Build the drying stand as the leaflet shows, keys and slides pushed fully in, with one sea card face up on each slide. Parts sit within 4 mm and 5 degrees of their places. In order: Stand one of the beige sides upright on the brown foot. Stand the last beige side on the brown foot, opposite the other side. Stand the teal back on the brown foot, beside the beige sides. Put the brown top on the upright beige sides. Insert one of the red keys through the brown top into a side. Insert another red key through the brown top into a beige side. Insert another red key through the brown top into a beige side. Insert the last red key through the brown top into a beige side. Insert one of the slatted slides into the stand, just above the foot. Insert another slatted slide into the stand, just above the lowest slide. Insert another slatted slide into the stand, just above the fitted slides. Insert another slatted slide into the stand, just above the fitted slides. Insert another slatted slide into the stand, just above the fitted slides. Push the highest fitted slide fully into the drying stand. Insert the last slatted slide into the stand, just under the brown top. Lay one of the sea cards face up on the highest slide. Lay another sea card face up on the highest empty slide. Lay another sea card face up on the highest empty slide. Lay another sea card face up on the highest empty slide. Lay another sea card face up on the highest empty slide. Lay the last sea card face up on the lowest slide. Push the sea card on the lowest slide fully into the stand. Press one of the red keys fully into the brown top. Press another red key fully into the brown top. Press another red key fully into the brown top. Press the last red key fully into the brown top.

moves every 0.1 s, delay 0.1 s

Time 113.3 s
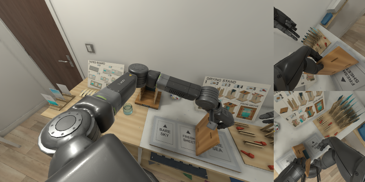C542 R630591303433573514575566510040t515519624i524574625m506574625r490540566l478539560e621552218 L599615310518597516407512535003t515465624i525447626m505445626r490457556l478458551e497564346 E546542

R491555507495513515500 L473506510495500487500
R489553504496513515500 L470508511495500486500
R487551500496512515500 L469511510494500486500
R487546495497512514500 L471513509494500487500
R487539491498511513500 L475513507495500488500
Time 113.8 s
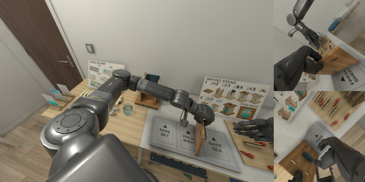C543 R625615305421556523556582491040t515519624i524574625m506574625r490540566l478539560e620565221 L588617314539592508412535533003t514464624i525447626m505445626r490457556l478458551e479573351 E546542

R490529489498508511500 L481512504496501491500
R493519490499505508500 L487510501497501494500
R496508494 L494507498
R499502497500501501500 L498506497499500499500t506476490i495513495
hold
